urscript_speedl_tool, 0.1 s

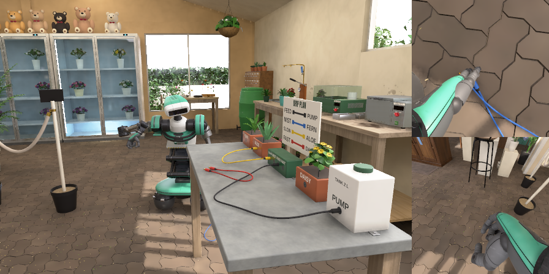R -601 573 2277, 18 88 -43, -98 18 -4, 13, tips 17 27 107, 17 67 108, 6 43 75, -10 40 66, -21 39 60. L 68 1249 2478, -5 66 -75, -33 -71 -61, 29, tips 56 -104 75, 27 -143 96, 0 -152 104, -23 -144 98, -40 -123 85. Base. Camera 1324, 0 21 98, 100 2 0

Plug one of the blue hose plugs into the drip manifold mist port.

speedl(in_tool([0.000, 0.000, 0.000, 0.00, 0.00, 0.00]), a=5) # right
rq_move(220) # right
set_thumb([0.000, 0.000, 0.000]) # right
set_index([0.000, 0.000, 0.000]) # right
set_middle([0.000, 0.000, 0.000]) # right
set_ring([0.000, 0.000, 0.000]) # right
set_little([0.000, 0.000, 0.000]) # right
speedl(in_tool([0.000, 0.000, 0.000, 0.00, 0.00, 0.00]), a=5) # left
rq_move(178) # left
set_thumb([0.000, 0.000, 0.000]) # left
set_index([0.000, 0.000, 0.000]) # left
set_middle([0.012, -0.006, -0.009]) # left
set_ring([0.011, 0.000, 0.014]) # left
set_little([0.000, 0.000, 0.000]) # left
set_base([0.000, 0.000, 0.00])
